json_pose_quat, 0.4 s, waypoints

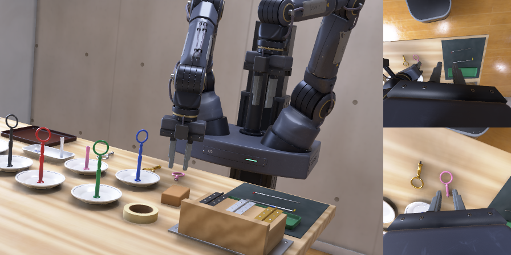R 523 -49 841, 0 -2 -100, -27 96 -2, 26. L 464 132 1031, 0 0 -100, 26 97 0, 25. Camera 1753 424 1223, -92 -34 -21, -36 92 12
{"right": {"position": [0.523, -0.049, 0.841], "rotation": [0.001, -0.138, 0.990, -0.008], "gripper": 0.026}, "left": {"position": [0.464, 0.132, 1.031], "rotation": [0.001, 0.130, 0.992, 0.000], "gripper": 0.025}}

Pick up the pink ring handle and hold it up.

{"right": {"position": [0.524, -0.049, 0.812], "rotation": [0.001, -0.134, 0.991, -0.008], "gripper": 0.022}}
